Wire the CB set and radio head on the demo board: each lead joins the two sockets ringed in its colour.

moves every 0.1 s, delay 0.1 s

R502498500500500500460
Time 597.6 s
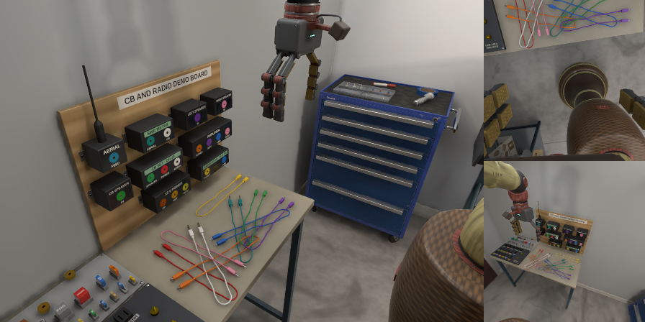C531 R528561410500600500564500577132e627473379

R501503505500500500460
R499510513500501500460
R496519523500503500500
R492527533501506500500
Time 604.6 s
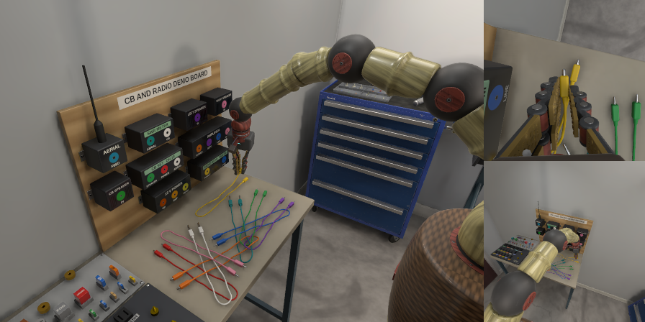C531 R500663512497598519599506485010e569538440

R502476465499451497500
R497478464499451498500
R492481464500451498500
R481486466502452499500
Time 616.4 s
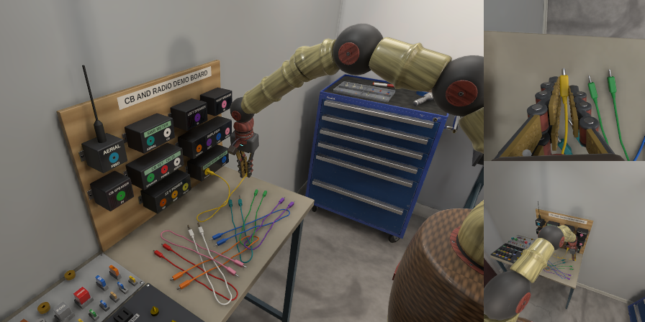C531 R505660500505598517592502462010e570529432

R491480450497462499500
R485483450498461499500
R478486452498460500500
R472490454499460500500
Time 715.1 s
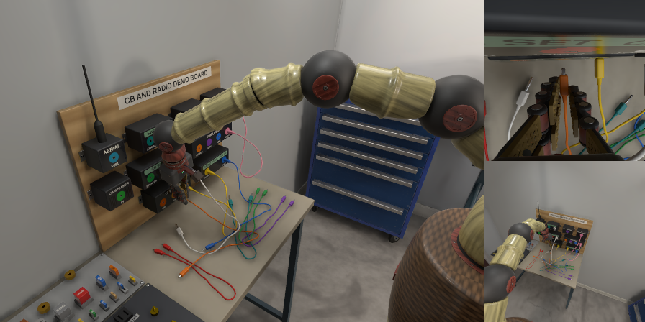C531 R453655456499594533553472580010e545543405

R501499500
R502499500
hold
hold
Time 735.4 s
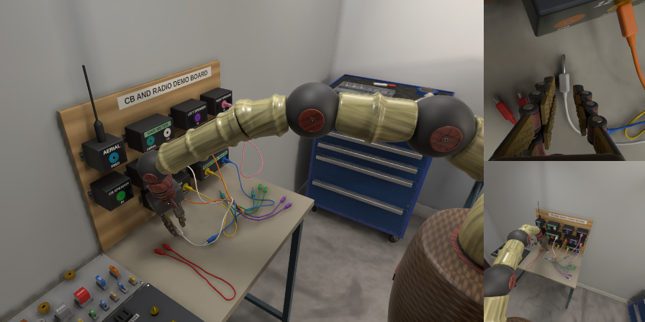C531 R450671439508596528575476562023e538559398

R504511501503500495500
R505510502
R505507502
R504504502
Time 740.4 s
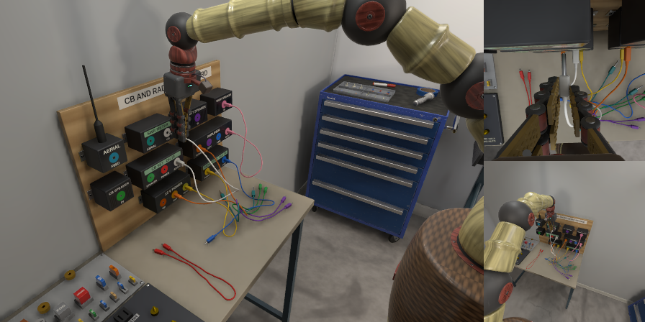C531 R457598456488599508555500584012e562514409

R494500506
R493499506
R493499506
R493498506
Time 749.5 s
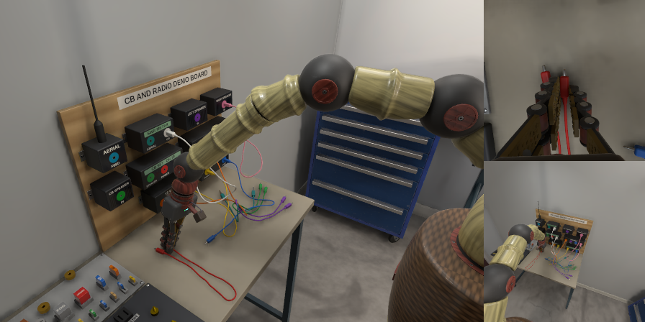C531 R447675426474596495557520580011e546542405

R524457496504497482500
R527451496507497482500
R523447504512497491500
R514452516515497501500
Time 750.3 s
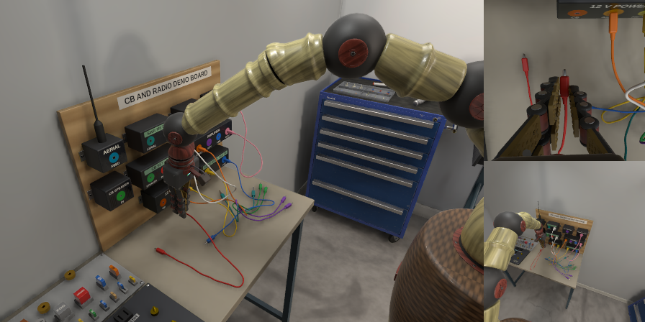C531 R454650438488598515553493584011e549532403

R482511523
R489503513
R496498506
hold
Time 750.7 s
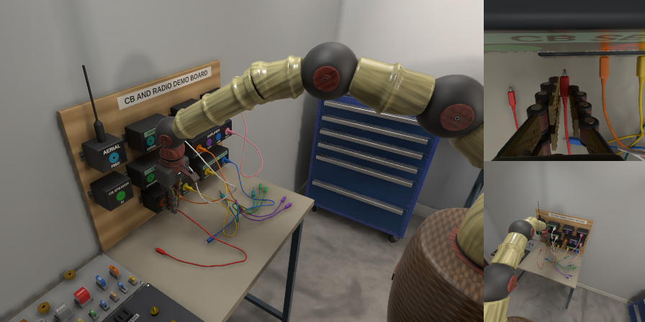C531 R446656447488598516553493584011e546540406

hold
hold
hold
hold
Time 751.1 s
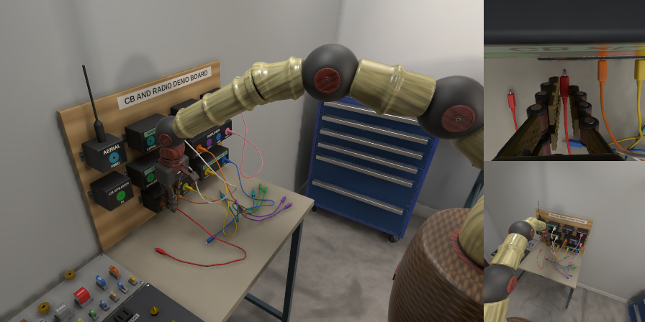C531 R446656447487598516553493584011e546541406

R500497500
R498497500
R496498502
R495499504
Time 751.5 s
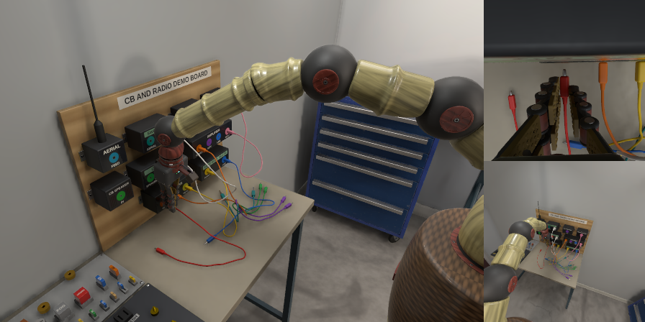C531 R446655447487598516553493584011e546541406

R493497506501499501500
R493496506501499502500
R492495506502500503500
R489494508502500504500
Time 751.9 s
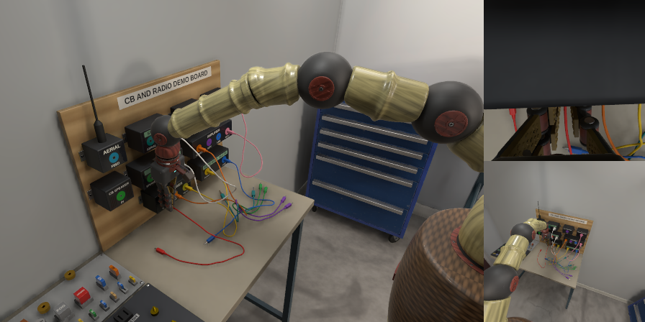C531 R443656449487598516553493585011e544545407

R488494509
R487493509
R486493510
R485493511503500506500
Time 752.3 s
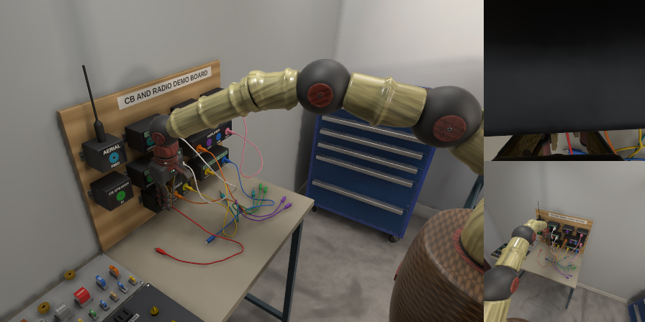C531 R442656449488598516553492585011e543550408

R484493511
hold
hold
R489494508502499505500
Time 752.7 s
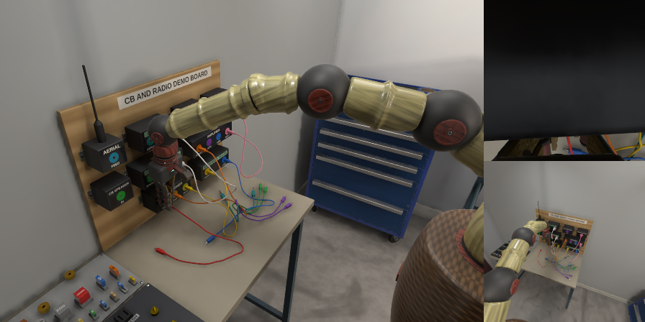C531 R442656449488598516553492584010e542551408

R493495505502499504500
R498496502501500503500
R502497499500500502500
hold
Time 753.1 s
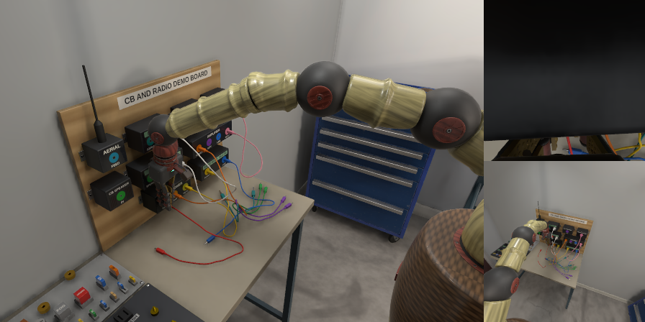C531 R442656449488598516553492585010e543548408

hold
R502497500501500501512
hold
hold
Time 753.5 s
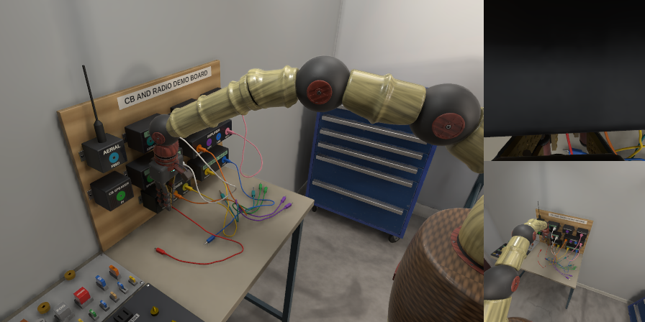C531 R442656449488598516553492585010e544546407

hold
hold
hold
R503498499
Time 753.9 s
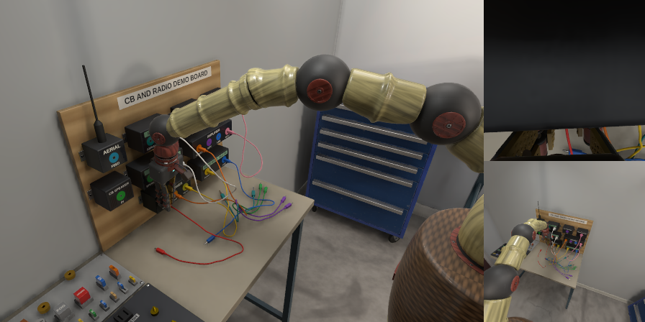C531 R442655449487598517553493585023e544545407

hold
hold
hold
R505492497
R508485492
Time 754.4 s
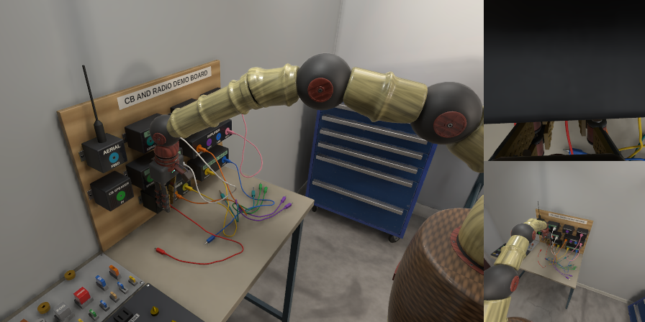C531 R442655449487598517553493585023e544544407

R511478481
R511478469
R499488456499500500500
R486503449498499500500
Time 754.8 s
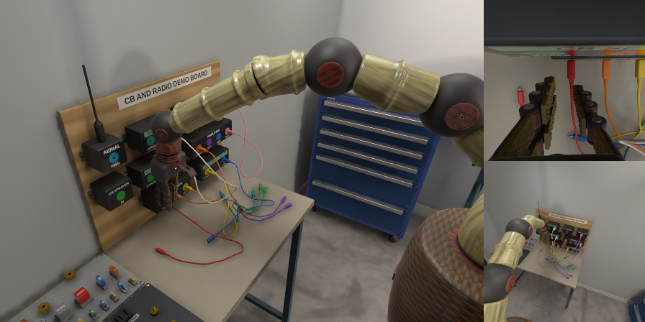C531 R446648440486598517553493585023e547534401

R480525453497498501500
R483539463496497502500
R497545479496497502500
R509540492497497503500
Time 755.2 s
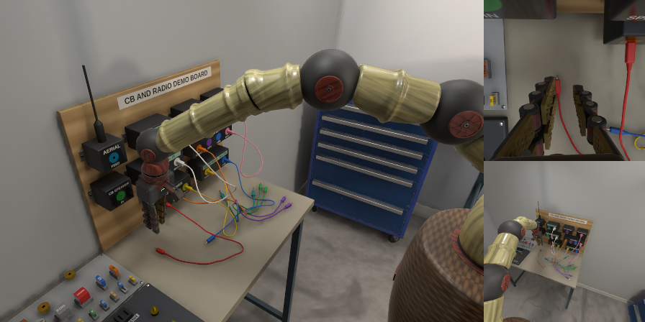C531 R438660422485598512550497586023e542544395

R513530499
R511520501499499501500
R505509501
hold
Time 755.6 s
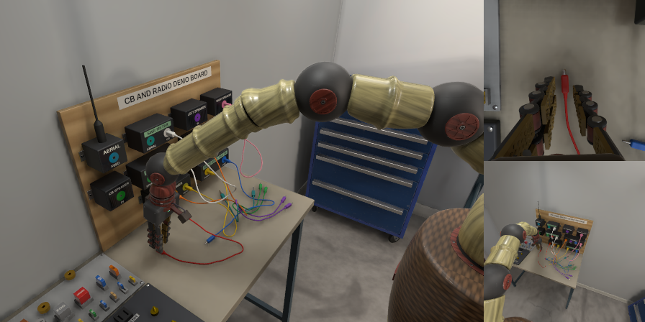C531 R441671421483598510548499587023e542547396

hold
hold
R502497500
hold
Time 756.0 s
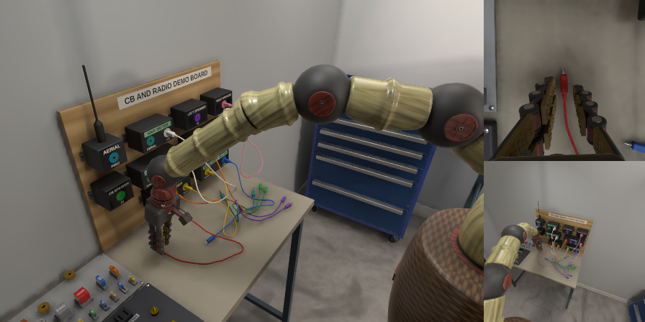C531 R442672421483598510548499588023e541547396

R501499500
R502502500
R502507500
R502510500
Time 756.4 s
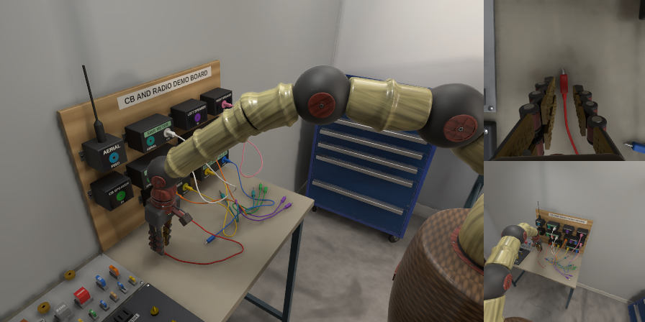C531 R442674421483598510548499588023e541549396

R501511500
R501508500
R502504500
R502500500
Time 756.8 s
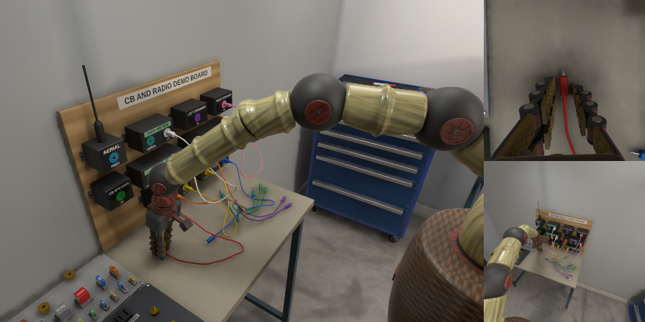C531 R441678421483598510548499588023e540551396

hold
hold
R502499500500500500477
hold
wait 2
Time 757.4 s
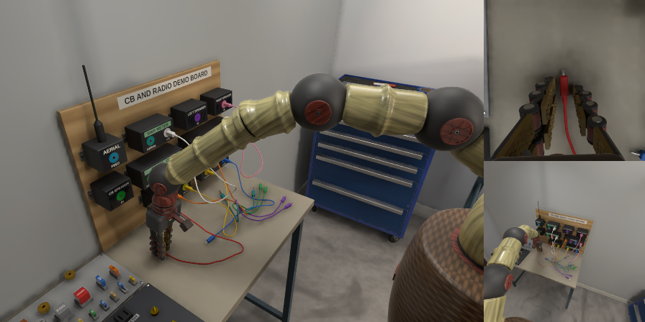C531 R441678421483598510548500588022e540552396

R502499500
hold
hold
hold
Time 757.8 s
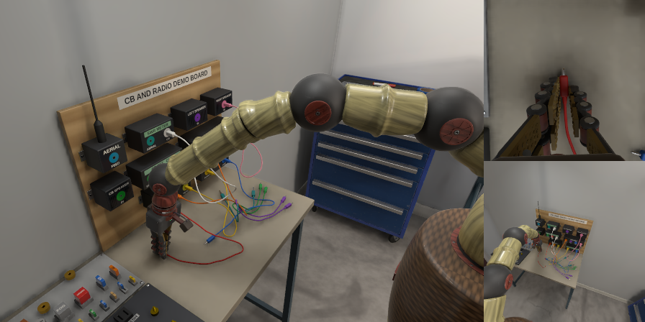C531 R441678421483598510548500588011e540552396

hold
hold
hold
hold
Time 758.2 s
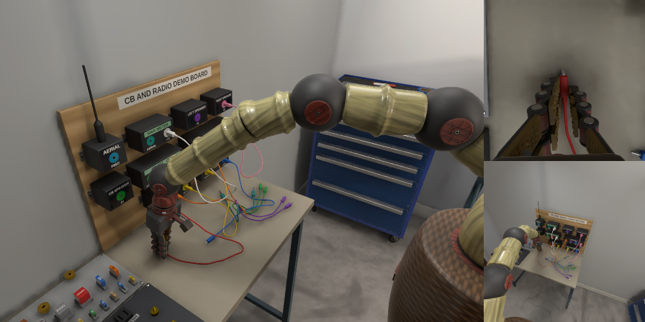C531 R441678421483598510548500588010e540552396

R502490500
R502481501
R503467504
R507458508501500499500
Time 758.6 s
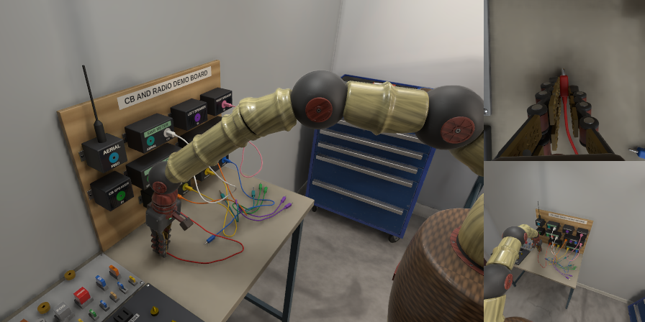C531 R442674421483598510548500588010e542547396

R512448515504501497500
R516443521507503495500
R520442526510504494500
R521444529511503494500
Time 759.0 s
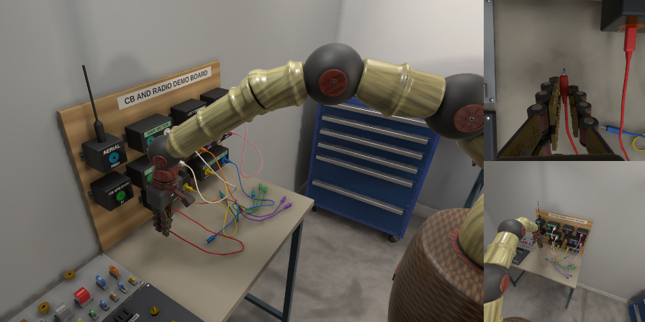C531 R446654428487598517550492586010e547533396

R522447534511503493500
R518449537510504494500
R509458538508503495500
R499469535505502497500
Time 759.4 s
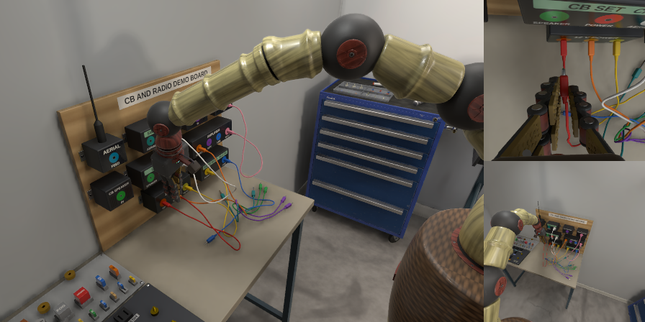C531 R454633441495595530553477582010e552525398

R491483526503501498500
R489492517
R493498508
hold
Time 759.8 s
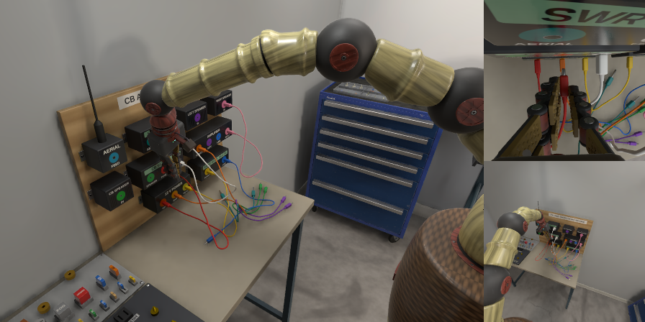C531 R450627451498594533553472580010e549530401

hold
hold
hold
hold
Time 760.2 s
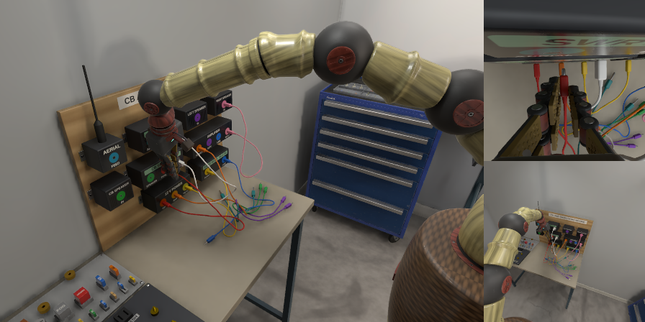C531 R450627451498594534553472580010e549530401

hold
R501498500
hold
hold
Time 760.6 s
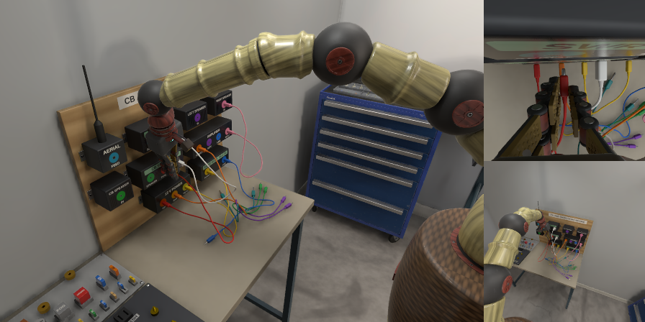C531 R449627451498594534553472580010e549530401

hold
hold
hold
hold
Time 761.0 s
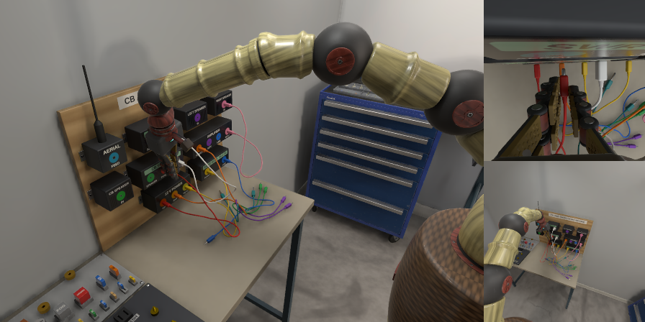C531 R449627451498594534553472580010e549530401

hold
hold
R502498500
R501498501
